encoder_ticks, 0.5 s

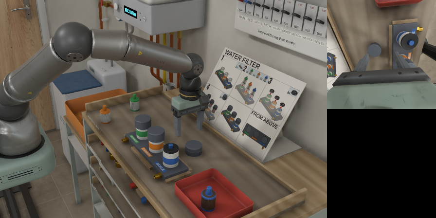R joints 65 48 56 89 -42 66 -90, 533 -282 121, 0 0 -100, -100 0 0, 74. Torso joints 524. Camera -64 -1145 752, 44 76 -47, 86 -50 0
2788,2591,2682,3061,1570,2802,1019,74,524

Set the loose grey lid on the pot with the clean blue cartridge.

2725,2660,2651,3024,1524,2775,1058,74,523
